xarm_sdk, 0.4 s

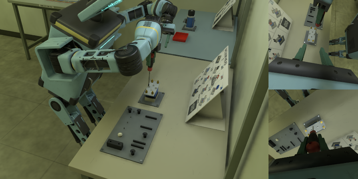R 380 38 234, -1 1 -100, 26 97 1, 33. L 388 205 262, 0 -66 -75, -100 0 0, 46. Base. Camera 694 -1068 856, -28 77 -57, 94 35 1
right.set_servo_cartesian([380.0, 38.1, 234.0, 179.4, -0.7, 164.8])
right.set_gripper_position(253)
left.set_servo_cartesian([388.0, 205.2, 262.3, 179.7, -41.6, -89.8])
left.set_gripper_position(359)
base.move(0.0, 0.0, 0.0)

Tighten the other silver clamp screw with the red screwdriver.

right.set_servo_cartesian([380.2, 40.2, 232.2, 179.0, 0.1, 214.5])
right.set_gripper_position(4)
left.set_servo_cartesian([388.1, 205.1, 262.2, 179.7, -41.6, -89.8])
base.move(0.1, 0.0, 0.0)
